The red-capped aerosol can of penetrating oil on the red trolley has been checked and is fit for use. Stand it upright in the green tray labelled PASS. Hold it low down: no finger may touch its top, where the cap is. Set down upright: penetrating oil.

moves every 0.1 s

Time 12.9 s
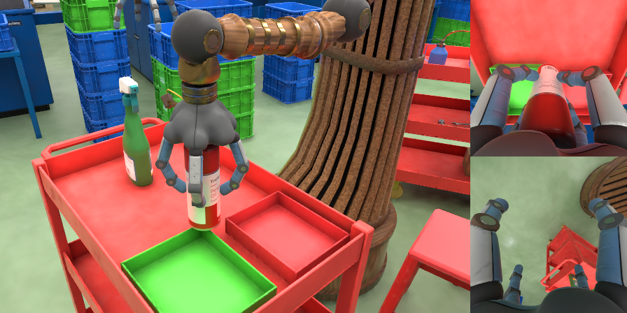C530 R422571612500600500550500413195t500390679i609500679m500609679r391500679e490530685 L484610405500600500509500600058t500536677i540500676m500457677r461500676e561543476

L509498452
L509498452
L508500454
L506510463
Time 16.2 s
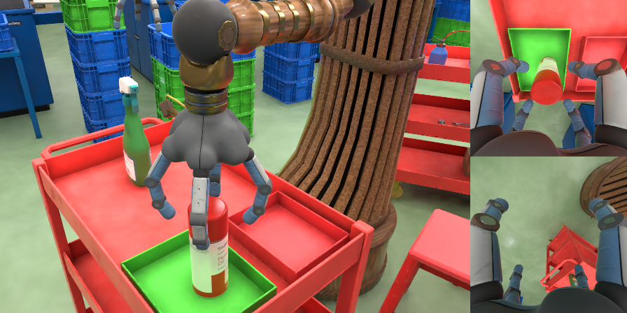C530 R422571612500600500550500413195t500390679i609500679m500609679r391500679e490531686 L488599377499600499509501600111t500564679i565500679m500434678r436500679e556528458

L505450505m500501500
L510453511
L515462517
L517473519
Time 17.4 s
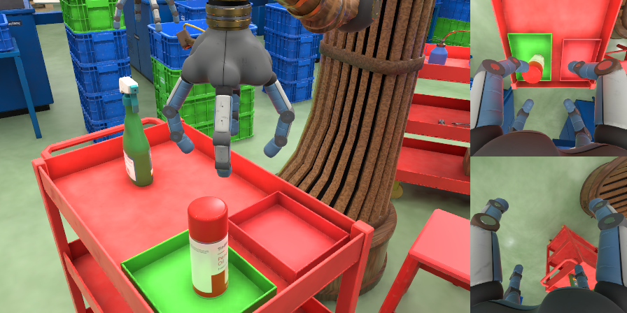C530 R422571612500600500550500413195t500390679i609500679m500609679r391500679e490531685 L496576387500600500509500600110t500565679i565500679m500435679r435500679e560535464

hold
hold
hold
hold
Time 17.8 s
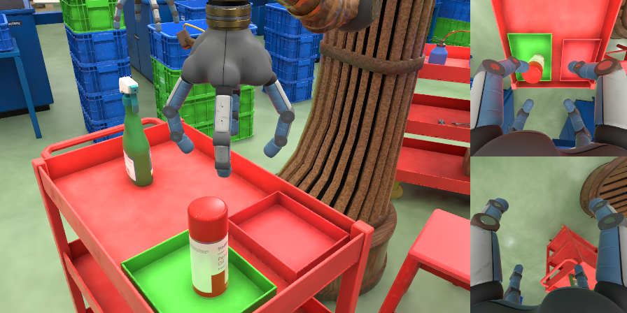C530 R422571612500600500550500413195t500390679i609500679m500609679r391500679e490531685 L496576387500600500509500600110t500565679i565500679m500435679r435500679e560535464

done
